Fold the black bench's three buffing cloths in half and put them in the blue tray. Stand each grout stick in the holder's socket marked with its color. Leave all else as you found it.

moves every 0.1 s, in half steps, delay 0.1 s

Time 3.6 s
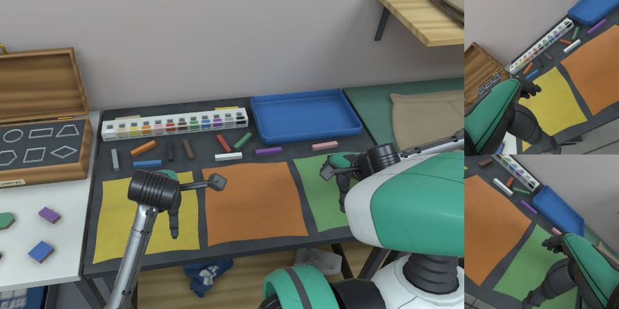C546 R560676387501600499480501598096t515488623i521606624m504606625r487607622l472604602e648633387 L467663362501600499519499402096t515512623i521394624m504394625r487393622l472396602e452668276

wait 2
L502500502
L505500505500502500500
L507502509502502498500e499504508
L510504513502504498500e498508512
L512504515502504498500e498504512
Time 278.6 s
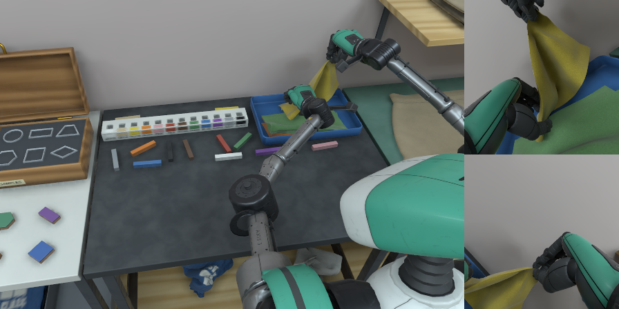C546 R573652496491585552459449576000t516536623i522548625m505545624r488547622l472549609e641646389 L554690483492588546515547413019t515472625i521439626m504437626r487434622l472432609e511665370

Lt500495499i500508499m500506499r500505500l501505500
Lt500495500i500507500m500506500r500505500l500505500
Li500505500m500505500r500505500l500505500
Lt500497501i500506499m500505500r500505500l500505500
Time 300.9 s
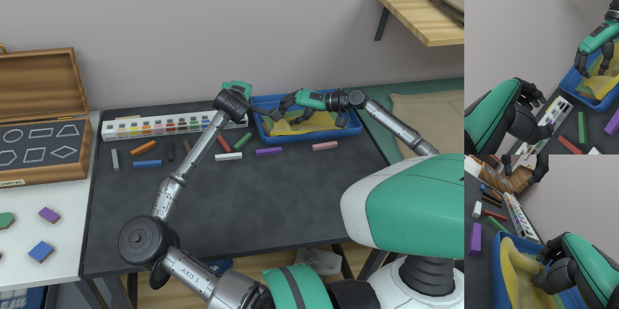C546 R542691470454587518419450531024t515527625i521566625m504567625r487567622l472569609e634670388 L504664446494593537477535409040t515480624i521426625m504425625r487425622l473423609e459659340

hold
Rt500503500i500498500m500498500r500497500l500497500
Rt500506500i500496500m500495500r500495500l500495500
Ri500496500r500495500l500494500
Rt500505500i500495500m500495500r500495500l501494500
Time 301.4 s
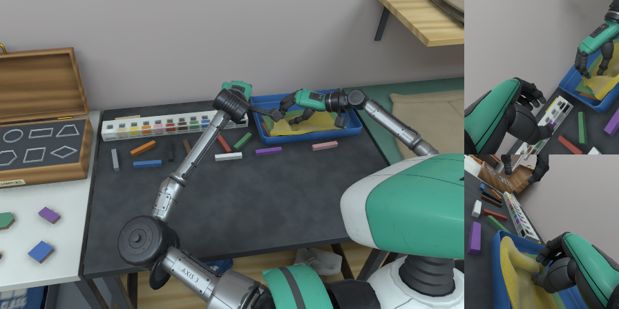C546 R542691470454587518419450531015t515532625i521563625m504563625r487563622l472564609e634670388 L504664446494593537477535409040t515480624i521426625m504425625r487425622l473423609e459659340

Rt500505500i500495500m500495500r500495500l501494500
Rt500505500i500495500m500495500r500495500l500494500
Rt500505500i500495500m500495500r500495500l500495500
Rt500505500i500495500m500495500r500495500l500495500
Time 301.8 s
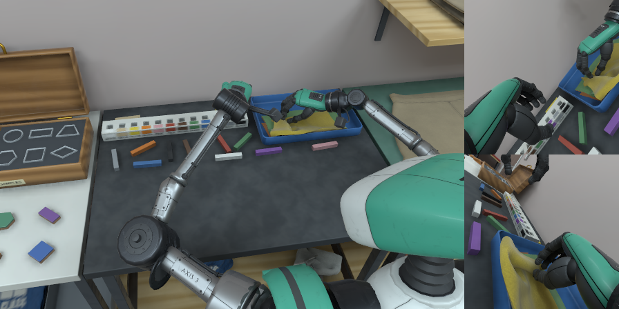C546 R542691470454587518419450531005t515537625i521558625m504557625r487557622l472558609e634670388 L504664446494593537477535409040t515480624i521426625m504425625r487425622l473423609e459659340

Rt500505500i500495500m500495500r500495500l500496500
Rt500503500i500496500m500497500r500496500
Rt501511496i500495498m500498499r500495500l500496500
Rt502523490i499488495m500495497r500495500l500496500
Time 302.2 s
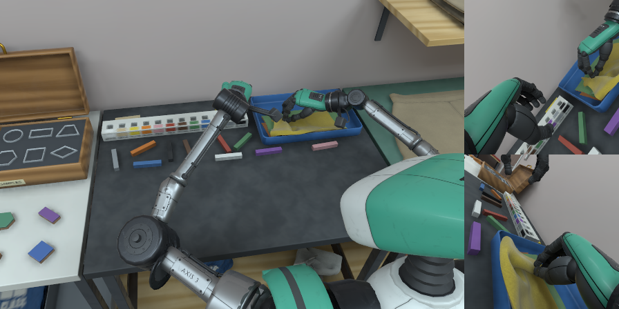C546 R542691470454587518419450531000t515541625i521553626m504552625r487551622l472553609e634670388 L504664446494593537477535409040t515480624i521426625m504425625r487425622l473423609e459659340

R498500500t504534481i498482491m501491495
Rt505534480i498480490
hold
Rt505529483
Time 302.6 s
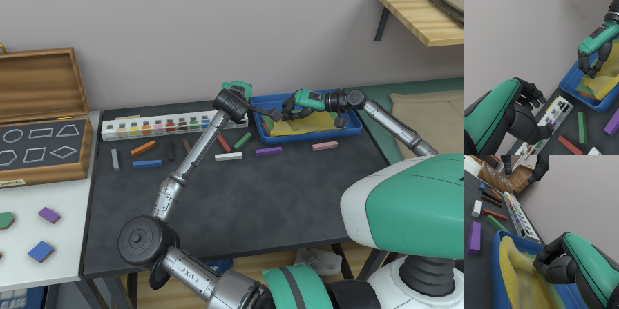C546 R541692470454587518419450531000t515550622i523553625m505551624r487547622l472549609e634670389 L504664446494593537477535409040t515480624i521426625m504425625r487425622l473423609e459659340

hold
R500500500
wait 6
R500496500497500496500t505524485i497482491m500494496r500502500l500502500
R502494500497500492500t502506495i499496497m499503499r500508500l499507500
R502494498496498488500t501483502i499509500m499508500r499518500l499518501
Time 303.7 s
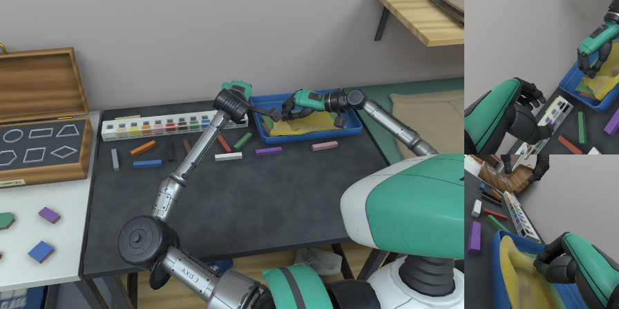C546 R541692470454587517419451531000t515551622i523553625m505552624r487547622l472550609e633669389 L504664446494593537477535409040t515480624i521426625m504425625r487425622l473423609e459659340

R500496498494498487500t500476503i497516501m500512501r500521502l500518500
R500492500494498485500t500477504r500513500
R502492500494500485500i499507500m500509501l501505499
R502494500494500485500
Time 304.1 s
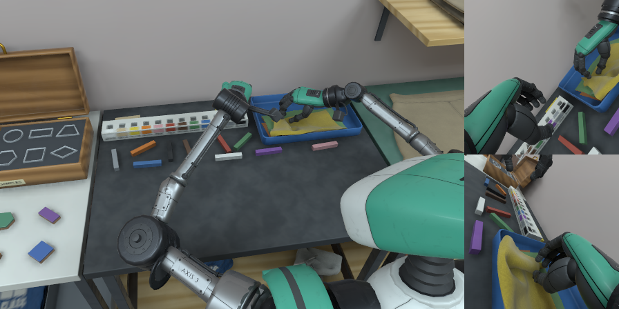C546 R542690469464593513413462532022t515529624i521567626m504564625r487568622l472569609e629663390 L504664446494593537477535409040t515480624i521426625m504425625r487425622l473423609e459659340

R500494500494500483500
R498496500493498481500
R496498501493498481500
R496498503493498481500
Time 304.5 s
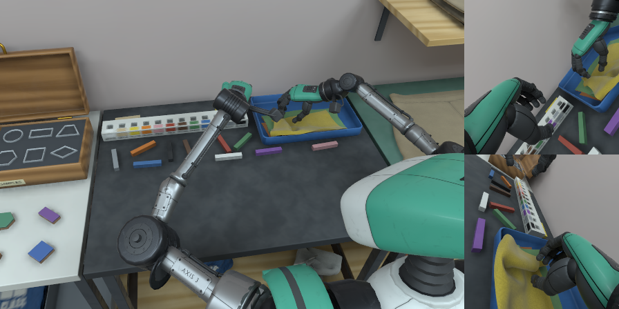C546 R542690469475596509409474533027t515526625i521568625m504568625r487568622l472570609e623659390 L504664446494593537477535409040t515480624i521426625m504425625r487425622l473423609e459659340

R498500502494498483500
R498502500496500488500
R498504500
R500504500
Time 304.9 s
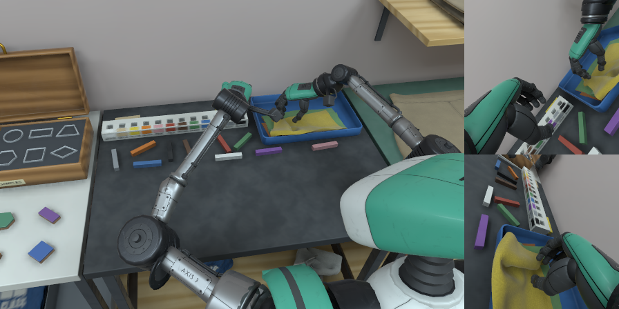C546 R542691469487599504406486532027t515526625i521568625m504568625r487568622l472570609e610653388 L504664446494593537477535409040t515480624i521426625m504425625r487425622l473423609e459659340

R500504500
R498506500
R498506500
R498504500
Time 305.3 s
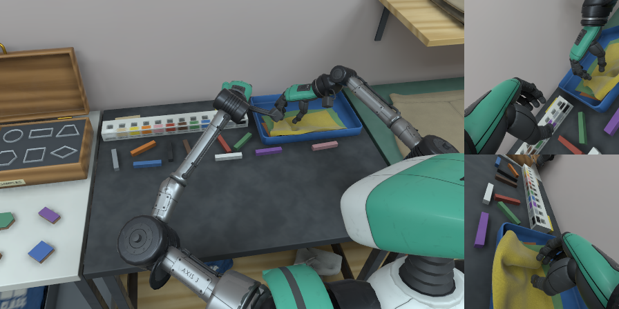C546 R542692469487599504406486533027t515526625i521568625m504568625r487568622l472570609e610653388 L504664446494593537477535409040t515480624i521426625m504425625r487425622l473423609e459659340

R500504500
hold
hold
hold
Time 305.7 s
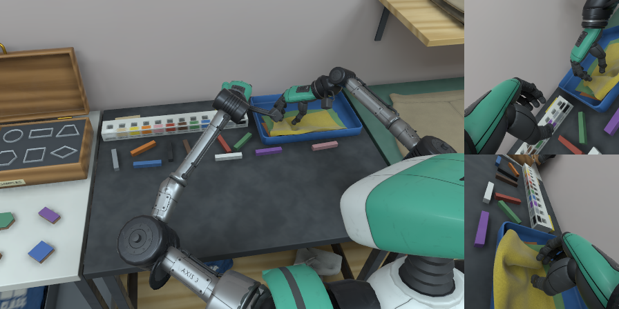C546 R542693469487599504406486532027t515526625i521568625m504568625r487568622l472570609e610654388 L504664446494593537477535409040t515480624i521426625m504425625r487425622l473423609e459659340

Rt500507500i500495500m500495500r500495500l500495500
R500500498
Rt500506500i500495500m500495500r500494500l501495500
R500500500t500505500i500495500m500495500r500494500l501495500
Rt500505500i500495500m500495500r500494500l500495500
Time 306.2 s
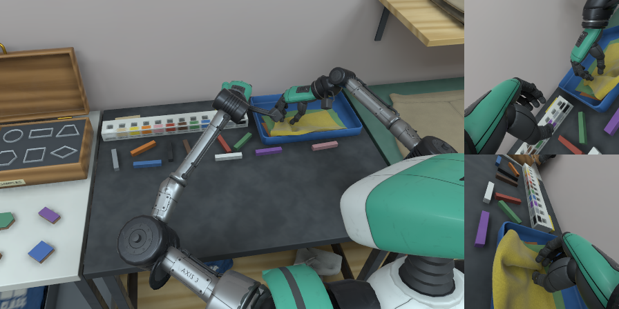C546 R542693469487599504406486533015t515533625i521562625m504563625r487562622l472565609e610654388 L504664446494593537477535409040t515480624i521426625m504425625r487425622l473423609e459659340

Rt500505500i500495500m500495500r500494500l500495500
Rt500505500i500495500m500495500r500494500l500495500
Rt500505500i500495500m500495500r500494500l500495500
Rt500506500i500494500m500494500r500494500l500495500
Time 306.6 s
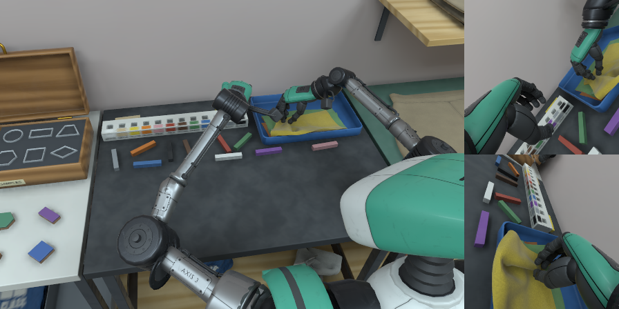C546 R542693469487599504406486532002t515539625i521556626m504556626r487555622l472558609e610654388 L504664446494593537477535409040t515480624i521426625m504425625r487425622l473423609e459659340

Rt500507500i500494500m500494500r501494500l500495500
Ri500493499m500494500r501495500l500495500
Ri499495498m500499499l500495500
Rt502520493i498487495m500494497
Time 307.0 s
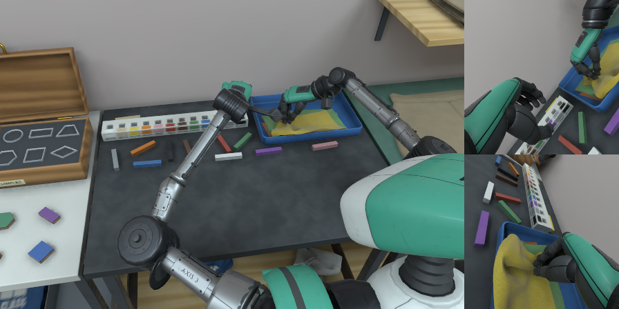C546 R542693469487599504406486532000t515541626i522554627m504550626r488548622l472552609e610654388 L504664446494593537477535409040t515480624i521426625m504425625r487425622l473423609e459659340

Rt504535485i497481492m501491496
Rt507544476i497476488m501488494
Rt507540478i497481490
hold
